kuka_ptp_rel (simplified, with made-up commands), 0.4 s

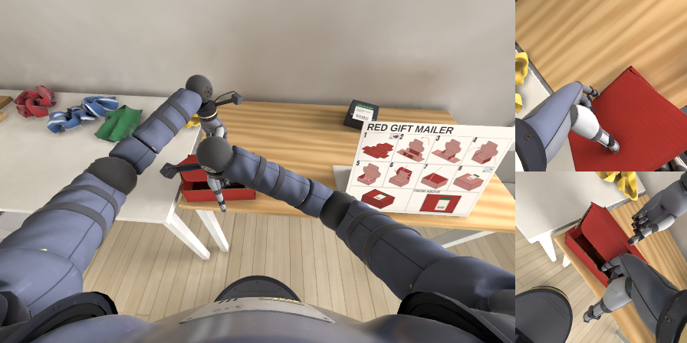R joints 45 -3 -64 99 27 -108 57, 403 110 911, -32 -9 -94, 91 26 -33, 67, tips 15 -12 123, 15 95 126, 7 43 75, -10 40 66, -21 39 60. L joints 59 18 -51 65 59 -102 29, 560 128 909, -68 -2 -74, -73 13 67, 71, tips 15 14 122, 15 -102 125, 7 -43 74, -10 -40 66, -21 -39 59. Torso joints 729. Base. Head 0 55. Camera 122 0 1430, 57 0 -82, 0 -100 0

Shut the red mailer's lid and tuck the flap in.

R: PTP_REL {A1 3.46, A2 -0.30, A3 -1.85, A4 -2.48, A5 4.53, A6 -0.12, A7 5.03}
R: GRIP(68.3)
R: SET_index({index_x 0.9, index_y -0.1, index_z -0.1})
L: PTP_REL {A1 -3.36, A2 4.61, A3 -0.40, A4 10.02, A5 -1.67, A6 5.17, A7 3.37}
L: GRIP(55.0)
L: SET_thumb({thumb_x 0.0, thumb_y -1.0, thumb_z 0.3})
L: SET_index({index_x -0.3, index_y -2.9, index_z -1.0})
SET_torso({t1 1.3})
